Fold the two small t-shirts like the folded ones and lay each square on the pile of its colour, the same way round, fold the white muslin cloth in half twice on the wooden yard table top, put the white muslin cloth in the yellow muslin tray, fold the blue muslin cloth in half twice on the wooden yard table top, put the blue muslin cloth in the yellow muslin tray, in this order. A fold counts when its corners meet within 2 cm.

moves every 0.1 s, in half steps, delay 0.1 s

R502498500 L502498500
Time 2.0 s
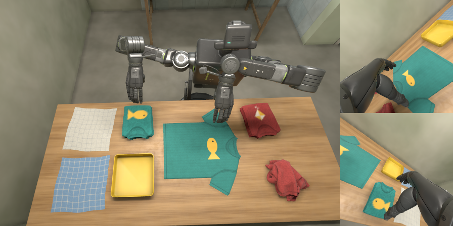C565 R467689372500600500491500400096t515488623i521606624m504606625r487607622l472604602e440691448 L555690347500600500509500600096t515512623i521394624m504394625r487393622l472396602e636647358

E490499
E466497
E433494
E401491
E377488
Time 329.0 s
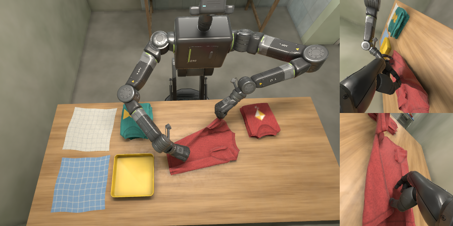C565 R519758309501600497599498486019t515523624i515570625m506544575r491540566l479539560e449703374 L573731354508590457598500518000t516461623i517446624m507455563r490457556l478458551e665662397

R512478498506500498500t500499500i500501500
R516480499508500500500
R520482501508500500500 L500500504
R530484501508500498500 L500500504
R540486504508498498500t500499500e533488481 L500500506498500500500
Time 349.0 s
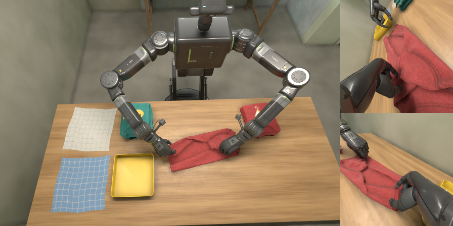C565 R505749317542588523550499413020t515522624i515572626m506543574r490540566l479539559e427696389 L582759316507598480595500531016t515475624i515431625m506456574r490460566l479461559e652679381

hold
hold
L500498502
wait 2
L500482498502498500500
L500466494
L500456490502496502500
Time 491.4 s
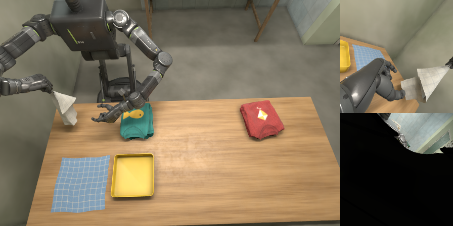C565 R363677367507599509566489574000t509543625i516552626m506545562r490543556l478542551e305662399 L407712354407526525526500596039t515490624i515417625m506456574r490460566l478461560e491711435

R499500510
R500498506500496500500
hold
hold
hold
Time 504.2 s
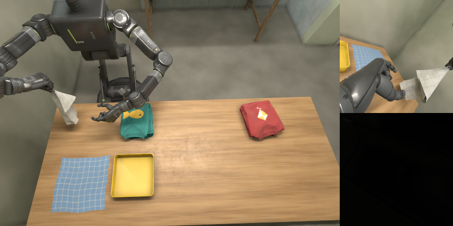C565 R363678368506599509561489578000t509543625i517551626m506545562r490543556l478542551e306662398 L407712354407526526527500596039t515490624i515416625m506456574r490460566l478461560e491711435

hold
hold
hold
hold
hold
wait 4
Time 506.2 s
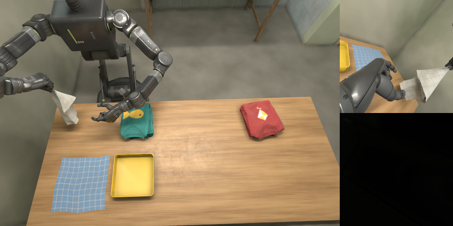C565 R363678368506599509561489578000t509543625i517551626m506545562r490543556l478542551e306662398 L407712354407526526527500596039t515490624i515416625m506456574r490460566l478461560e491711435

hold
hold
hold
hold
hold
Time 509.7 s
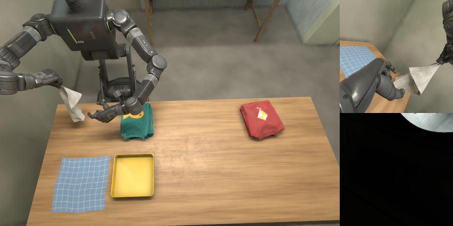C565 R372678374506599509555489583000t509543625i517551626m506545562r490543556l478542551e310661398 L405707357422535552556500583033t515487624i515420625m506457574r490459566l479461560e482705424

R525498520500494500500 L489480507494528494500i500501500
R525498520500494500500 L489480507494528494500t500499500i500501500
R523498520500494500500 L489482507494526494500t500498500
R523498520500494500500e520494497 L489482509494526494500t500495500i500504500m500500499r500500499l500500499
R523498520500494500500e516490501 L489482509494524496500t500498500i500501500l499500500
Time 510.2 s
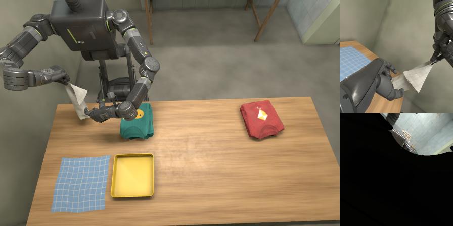C565 R378678378505599509550490586000t509543625i517551626m506546562r490543556l478542551e314661397 L403702359439541568574500567032t515486624i515421626m506456575r490460566l479461560e472699415

R519496517500494498500 L491484507494522496500l499500500
R517496515500494498500 L491486507494520496500l500500501
R515498513500496500500 L491488507494518496500l501500500
R513500511500498500500 L493488508496516498500
R511498511500498500500 L496490506496514498500
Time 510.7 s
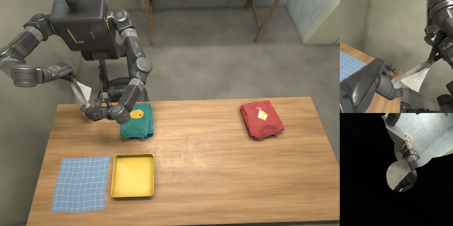C565 R384678382505599509546489588000t508543625i517551625m506546562r490543556l478542551e318660397 L402699361455547576586500551029t515484624i515423626m506456574r490460566l478461560e463693409

R509498511500496500500 L496490506496512498500t500499500i500501500
R507498509 L496492506496510498500
R507498509 L494494506498508500500
L496494504
hold
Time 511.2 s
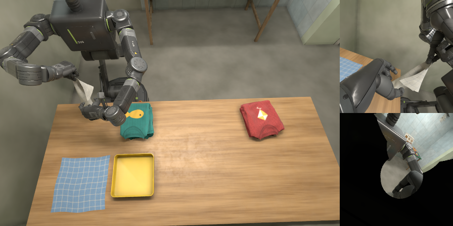C565 R387678384505599510544489589000t508543625i517551625m506546562r490543556l478542551e320660397 L402698362464550579591500542028t515483624i515423626m506456574r490460566l479461560e458689407

hold
hold
hold
hold
hold
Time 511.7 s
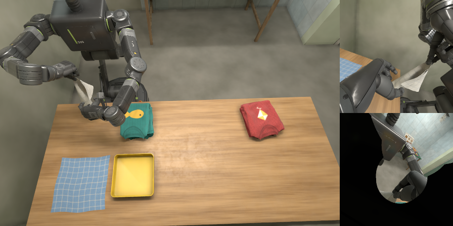C565 R387678384505599510544489589000t508543625i517551625m506546562r490543556l478542551e320660397 L401697362464550579591500541028t515483624i515423626m506456574r490460566l479461560e457689406

hold
hold
hold
hold
hold
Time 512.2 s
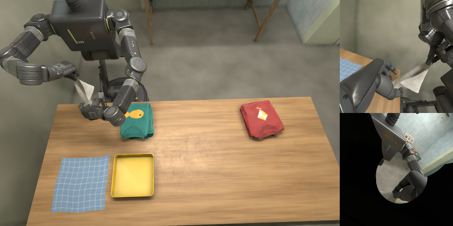C565 R387678384505599510544489589000t508543625i517551625m506546562r490543556l478542551e320660397 L401697362464549579591500541028t515483624i515423626m506456574r490460566l479461560e457689406

hold
hold
hold
hold
hold
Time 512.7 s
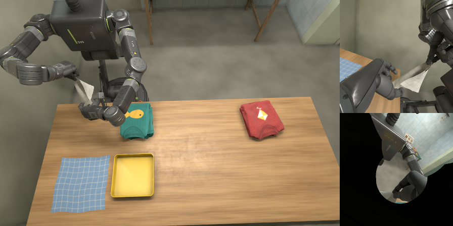C565 R387678384505599510544489589000t508543625i517551625m506546562r490543556l478542551e320660397 L401697362464549579591500541028t515483624i515423626m506456574r490460566l479461560e457689406

hold
hold
hold
hold
L495502510t500499500i500501500
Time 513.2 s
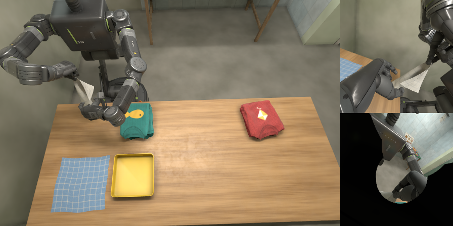C565 R387678384505599510544489589000t508543625i517551625m506546562r490543556l478542551e320660397 L401697362464549579591500541028t515483624i515423626m506456574r490460566l479461560e457689406

L493506516t500497500i500503500
L490510525i500504500e525514510
L488512533t501492499i501508499m500500498r500500498l500500498
L485514537t500496500i500504500m500500501r500500501l500499500
L483514535t500497500i500504500m500500501r500500501l500499500
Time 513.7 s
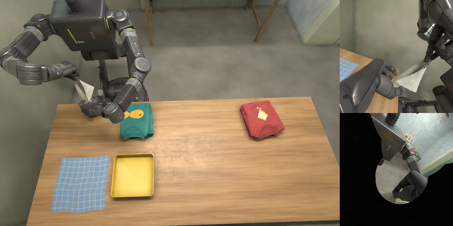C565 R387678384505599510544489589000t508543625i517551625m506546562r490543556l478542551e320660397 L399700367464550579591500541020t515478624i516430625m506456573r490460565l479461559e463693409

L486512527t500493499i500508499m500500499r500500499l500500499
L491508519t500501500i500501500m500500501r500500501l500501500
L495502512t500500501m500500501r500500501
Lr500500501
hold
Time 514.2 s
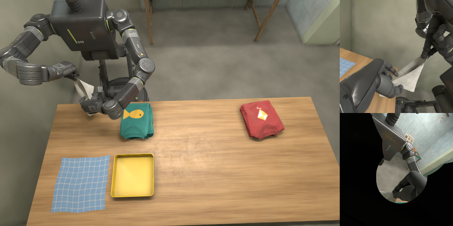C565 R387678384505599510544489589000t508543625i517551625m506546562r490543556l478542551e320660397 L397703372464550579591500541017t515476625i516432625m507457574r490460566l479461559e467697412

hold
Lt500500499
Lt500492499i500505500
Lt500493500
Lt500495500i500505500
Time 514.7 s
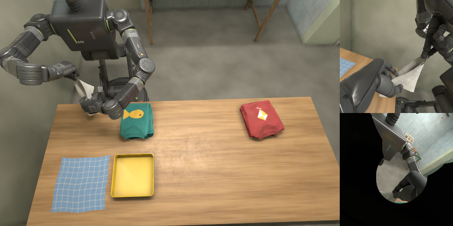C565 R387678384505599510544489589000t508543625i517551625m506546562r490543556l478542551e320660397 L397703372464549579591500541012t515472624i516434626m507457574r490460566l479461559e468697412

Lt500496500i500505500
Lt500496500i500505500
Li500505500
Lt500496500i501506500
Lt500495500i501505500
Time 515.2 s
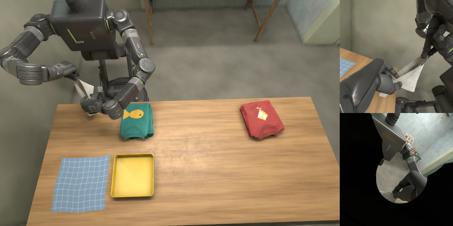C565 R387678384505599510544489589000t508543625i517551625m506546562r490543556l478542551e320660397 L397703372464549579591500541002t515466625i516441626m507457574r490460566l479461559e467697412

Lt500495500i501506500
Lt499495500i500505500
Lt499495500
Lt500494500i501507498
Lt500493499
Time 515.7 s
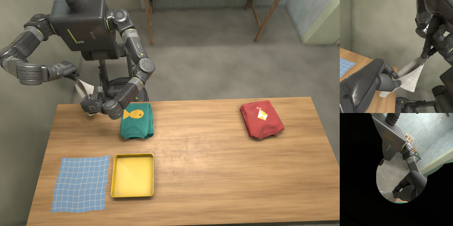C565 R387678384505599510544489589000t508543625i517551625m506546562r490543556l478542551e320660397 L397703372464549579591500541000t515461625i516447626m507457574r490460566l479461559e467697412

Lt500494499i500503499
Lt501488495i502511496m500500499r500500499
Lt502480492i504519492m500500497r500500497l501499498
Lt503474489i505524489
Lt503472489i505523489m500500497r500500497l501499497
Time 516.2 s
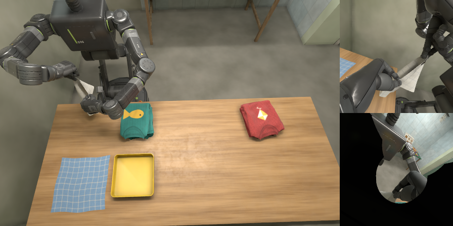C565 R387678384505599510544489589000t508543625i517551625m506546562r490543556l478542551e320660397 L397703372464549579591500541000t515461625i517449625m507456573r490460564l479461558e467697412

Lm500500497r500500497
Lm500500497r500500497l500500498
Lm500500497r500500497l500500498
Lm500500497r500500497l500500498
Lm500500497l500499498
Lm500500497r500499498l500499498
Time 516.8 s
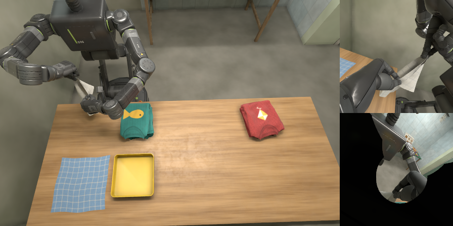C565 R387678384505599510544489589000t508543625i517551625m506546562r490543556l478542551e320660397 L397703372464549579591500541000t515459625i517449626m507456567r490460559l479460554e467697412

Lm500500497r500499498l500499498
Lm500499498
R496498502 L500494500498498498500m500499498r499499499l500499499
R494498502502504500500 L504486498498494498500
R492498501502506498500 L506480498500490500500r499499499
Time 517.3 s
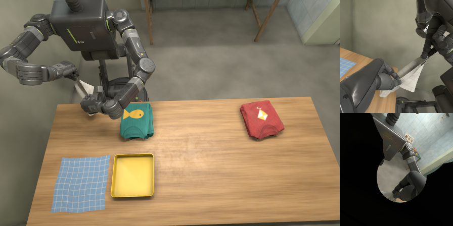C565 R387678384505599510544489589000t508543625i517551625m506546562r490543556l478542551e320660397 L397702372463550578591500542000t515459625i517449626m507455563r490459557l478458551e468697412

R490498501502508498500 L508478499500488500500r500498499
R490498501504510498500 L508476497500488500500
R488498501504510496500 L510472497498486500500
R486498499504510496500 L510470497498484500500
R486498499504512496500 L510468497498482500500
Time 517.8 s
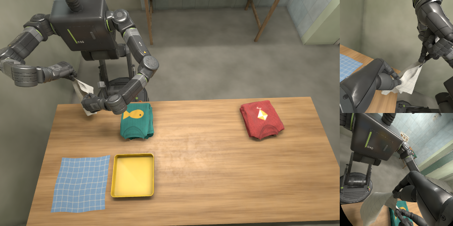C565 R385678383508599512551485585000t508543625i517551625m506546562r490543556l478542551e316662397 L400696370454551573585500553000t515459625i517449626m507455563r490457556l478458551e473696414

R484498499504516496500 L510464497498478498500
R484498499506516496500 L510460499498476498500
R482498497506518496500 L508458503498476498500e535480521
R482498497506520494500 L506456504496474498500e536478523
R482498497506520494500 L502456506494474498500e536478525
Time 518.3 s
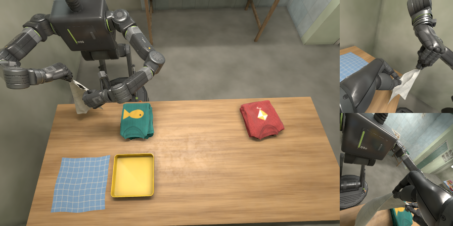C565 R381678382513598516562480575000t508543625i517551625m506546562r490543556l478542551e308664397 L402687369441553562573500569000t515459625i517449626m507455563r490457556l478458551e481692419

R480498497506520494500 L499454508492472499500
R480496495504522494500 L501454510490470499500
R482494495505522492500 L501454510488470497500
R484494495505522492500e463506509 L499456510488472497500
R486494493504522494500e465502511 L499460510488474497500
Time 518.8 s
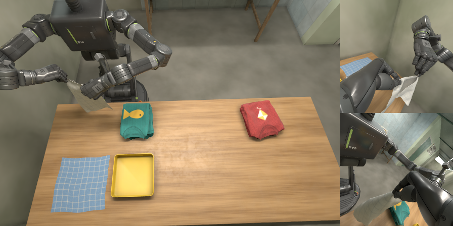C565 R377677381522596518574472561000t507543625i517550625m506546562r490543556l478542551e298668399 L402676370429558540552506585000t515459626i517449625m507455563r490457556l478458551e491686426

R488494493504522494500e467500512 L499464508490476495500
R490494495504522494500t510525491e467508512 L499466508490478495500
R490494497504522494500e473508508 L497468508490480495500
R492494497502520496500e473506510 L497474508490482493500
R494492498500518496500 L497476508492486493500
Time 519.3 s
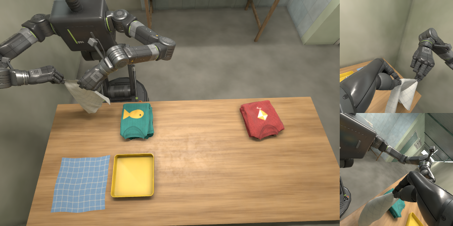C565 R375675379530594516583466544000t507544624i517550625m506546562r490543556l478542551e289669402 L401667371426564519534512593000t516459625i517449625m507455563r490457556l478458551e496680431

R494498498502516498500 L498482506494486496500
R496494500502514498500 L498478506494488496500
R496494500500514498500 L498484506494490496500
R496496500500512498500 L498486506494492496500
R496496500500512498500 L498486504496492498500
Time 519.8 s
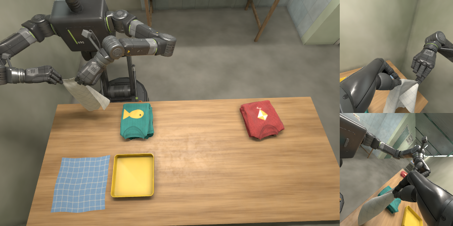C565 R375674378534593513588463531000t507544624i517550625m506546562r490543556l478542551e284669405 L401664371427568507525516596000t516459626i517449625m507455563r490457556l478458551e497675433

R498498500500508498500 L498490504498494498500
hold
hold
hold
hold
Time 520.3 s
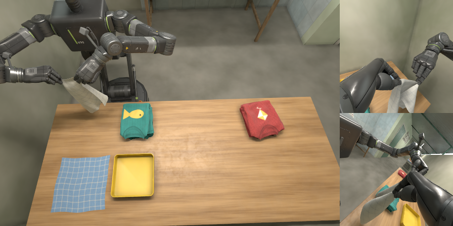C565 R375674377536593511588462527000t507544624i517550625m506546562r490543556l478542551e282670406 L400663372428569504522517596000t516459626i517449625m507455563r490457556l478458551e497673433

hold
R498498504
hold
hold
hold
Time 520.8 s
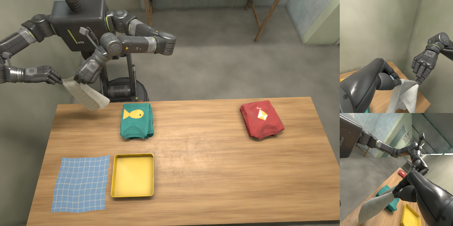C565 R375674377536593511588462528000t507544624i517550625m506546562r490543556l478542551e282670406 L400663372428569504522517596000t516459626i517449625m507455563r490457556l478458551e497673433

hold
hold
hold
hold
hold
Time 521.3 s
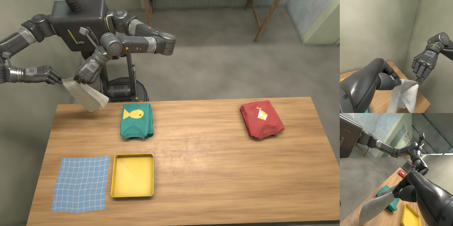C565 R375674377536593511588462528000t507544624i517550625m506546562r490543556l478542551e282670406 L400663372428569504522517596000t516459626i517449625m507455563r490457556l478458551e497673433

hold
hold
hold
hold
hold
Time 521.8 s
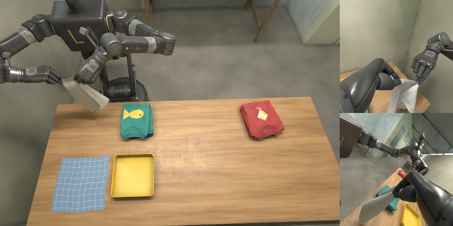C565 R375674377536593511588462528000t507544624i517550625m506546562r490543556l478542551e282670406 L400663372428569504522517596000t516459626i517449625m507455563r490457556l478458551e497673433

hold
hold
hold
hold
hold
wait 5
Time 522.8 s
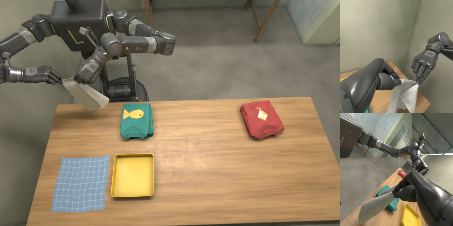C565 R375674377536593511588462528000t507544624i517550625m506546562r490543556l478542551e282670406 L400663372428569504522517596000t516459626i517449625m507455563r490457556l478458551e497673433

hold
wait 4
R504506500502502500500
R508516499506504498500
R514526497510506499500
R518530495510506497500
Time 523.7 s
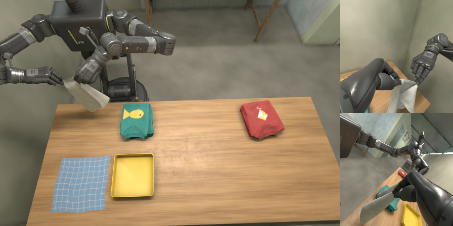C565 R376675377537592513589461526000t507544624i517550625m506546562r490543556l478542551e282671406 L400663372428569504522517596000t516459626i517449625m507455563r490457556l478458551e497673433

R518528495508506497500
R512520497506504496500e500508500
R506510500504502498500i503482491
hold
Ri503482491
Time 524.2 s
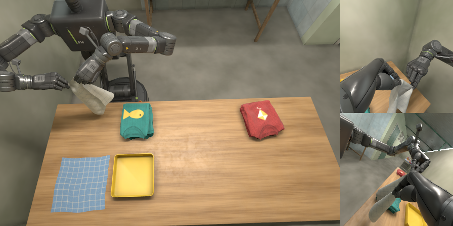C565 R380681376539590518588458519000t506546624i518547624m506546562r490543556l478542551e283674405 L400663372428569504522517596000t515459625i517449625m507455563r490457556l478458551e497673433

hold
L500498502
Rt508515495i501492496m500498502r500500501l500500501
Rt508496500i499509502m500499503r500500503l500500503
Rt506476502i497527504m500497506r500498508l501498506
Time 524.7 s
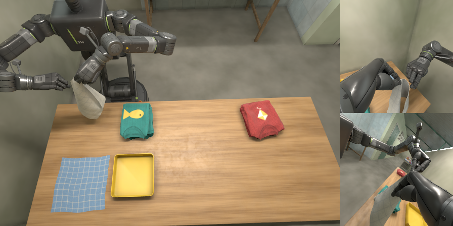C565 R380682376539590518589458519000t508549623i519541622m506547562r490543556l478542551e283674405 L401662372428569504522517596000t515459625i517449625m507455563r490457556l478458551e497673433

Rt505472502i496532504m500498508r500499506l501497507
Rt506476502i497528504m500500506r500499503l500499503
Rt503484500i498516500m500500503r500500502l500500502
Rm500500502r500500502l500500502
Rm500500502l500500502
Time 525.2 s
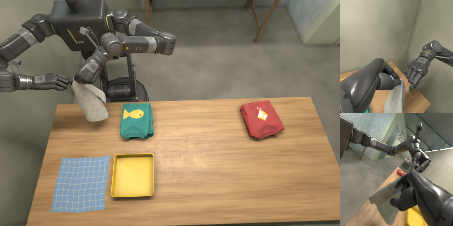C565 R380682376539590518589458519021t514522625i515572625m506545571r490541563l478540557e283674405 L401663372428569504522517596000t515459625i517449625m507455563r490457556l478458551e497673433

Rm500499503r500500502l500500501
Rr500499501
hold
hold
hold
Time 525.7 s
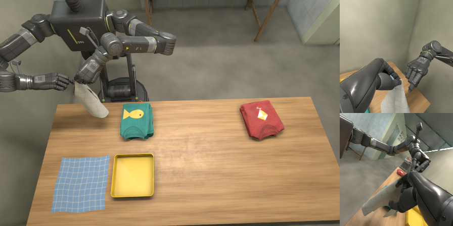C565 R380682376539590518589458519028t515517625i515577625m506543574r490540566l478540559e283674405 L401663372428569504522517596000t515459625i517449625m507455563r490457556l478458551e497673433

hold
hold
R486498501502506502500
R474498500504512502500t500499500i500501500
R466498502506514502500
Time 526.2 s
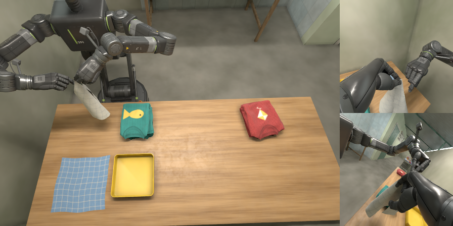C565 R379682376539590518589458518028t515517625i515577625m506543574r490540566l478540559e282674405 L401663372428569504522517596000t515459625i517449625m507455563r490457556l478458551e497673433

R464498501506514502500
R464500499508514503500
R466500500508514503500t500499500i500501500
R466502500510516505500
R464502501510516505500t500498500i500501500
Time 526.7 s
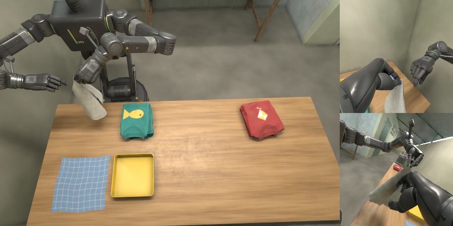C565 R370682375539590518591459503030t514516625i515578625m506543574r490540566l478540559e274674410 L401662372428569504522517596000t515459625i517449625m507455563r490457556l478458551e497673433

R464502501512518503500i500501500
R466502500512518503500i500501500
R468504500514518503500e474496522
R470508500516518503500t500499500i500501500e476494522
R470510500518520503500
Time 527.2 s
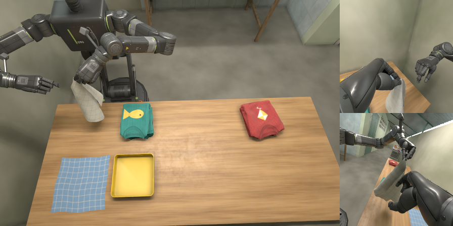C565 R361683375540589522592463484032t514514625i515579625m506543574r490540566l478540559e267674417 L401663372428569504522517596000t515459625i517449625m507455563r490457556l478458551e497673433

R468514500520522501500i500502500 L500496502498500500500
R466520502522522500500
R466522500522520500500t501498500 L500498502
R470526500524522500500
R474528502524522498500
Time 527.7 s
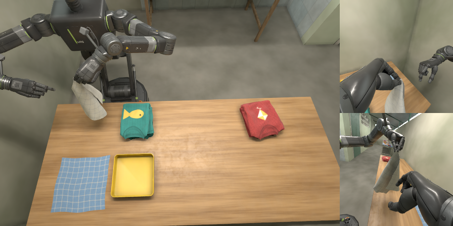C565 R352688375544584530586469460034t514513625i515581625m506543574r490540566l478540559e260675423 L400662372428569503522518596000t515459625i517449625m507455563r490457556l478458551e497673433

R478528502524522496500
R482528501525524494500
R488528501525524494500
R492528501523524494500
R496526502521522493500
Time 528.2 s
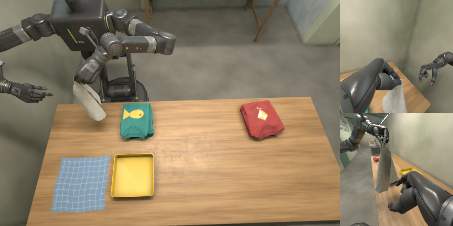C565 R347695375555574538574478437036t515512625i515581625m506543574r490540566l478540559e254679430 L400662372428569504522518596000t515459625i517449625m507455563r490457556l478458551e497673433

R498526502521522493500
R500524502521522491500e486502521
R498522502519522491500
R498522504517522491500
R500522504515520491500
